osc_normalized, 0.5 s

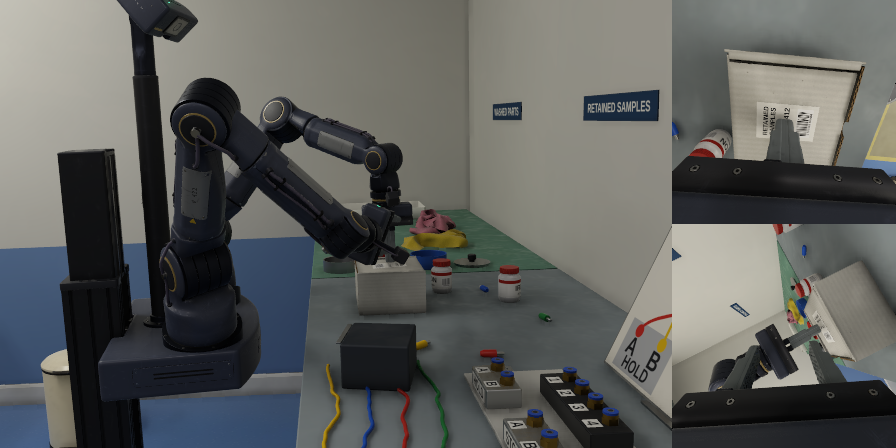R 448 -154 191, 54 82 -17, -37 5 -93, 60. L 483 -9 113, 4 0 -100, -99 14 -4, 0. Base. Camera 142 -1490 429, 14 98 -15, 99 -15 -4

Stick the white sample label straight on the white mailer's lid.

[0.004, -0.017, 0.010, 0.000, 0.000, 0.000, -0.08, -0.035, 0.007, -0.032, 0.000, 0.000, 0.000, 0.99, 0.000, 0.000, 0.000]
